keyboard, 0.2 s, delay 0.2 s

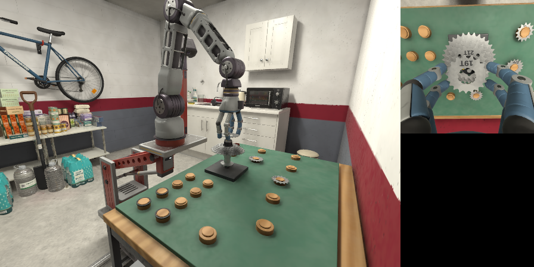R 120 177 712, 0 100 -1, 60 1 80, 70, tips 19 -44 147, 18 42 147, -18 42 147, -18 -43 147. Camera 359, 0 24 97, 100 -1 0

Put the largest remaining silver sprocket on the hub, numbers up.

> x15
